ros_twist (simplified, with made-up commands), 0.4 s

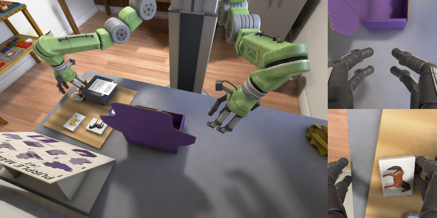R 479 -481 22, 0 0 -100, -14 99 0, 116, tips 18 -66 147, 18 66 147, -18 66 147, -18 -66 147. L 568 219 170, 14 -40 -91, -99 -4 -14, 30, tips 18 23 146, 18 -23 146, -18 -23 146, -18 23 146. Base. Camera 896 163 645, -55 -21 -81, -30 95 -4

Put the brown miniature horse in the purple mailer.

right_twist: {linear: {x: 0.010, y: 0.006, z: 0.000}, angular: {x: 0.00, y: -0.01, z: 0.11}}
right_gripper: {position: 0.095}
right_thumb: {thumb_x: 0.000, thumb_y: 0.020, thumb_z: 0.001}
right_index: {index_x: 0.000, index_y: -0.028, index_z: 0.001}
right_middle: {middle_x: 0.000, middle_y: -0.026, middle_z: 0.000}
right_ring: {ring_x: 0.000, ring_y: 0.023, ring_z: 0.001}
left_twist: {linear: {x: 0.000, y: 0.000, z: 0.000}, angular: {x: 0.00, y: 0.00, z: 0.00}}
left_gripper: {position: 0.030}
left_thumb: {thumb_x: 0.000, thumb_y: 0.000, thumb_z: 0.000}
left_index: {index_x: 0.000, index_y: 0.000, index_z: 0.000}
left_middle: {middle_x: 0.000, middle_y: 0.000, middle_z: 0.000}
left_ring: {ring_x: 0.000, ring_y: 0.000, ring_z: 0.000}
cmd_vel: {linear: {x: 0.000, y: 0.000}, angular: {z: 0.000}}
